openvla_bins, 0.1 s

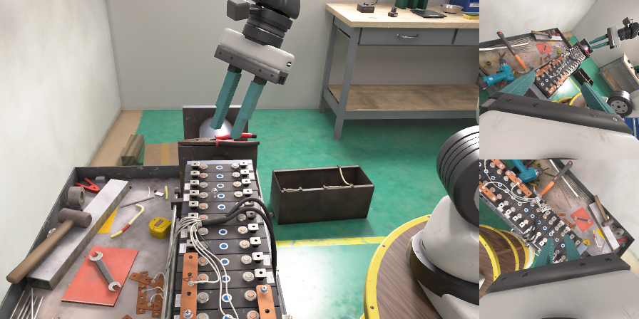R -20 -55 637, -37 89 29, -85 -44 29, 26. L 23 141 206, -25 7 97, 76 -60 24, 110. Camera 1392, 3 -85 -52

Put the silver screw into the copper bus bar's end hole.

126 136 126 137 126 117 50 128 128 128 128 128 128 255
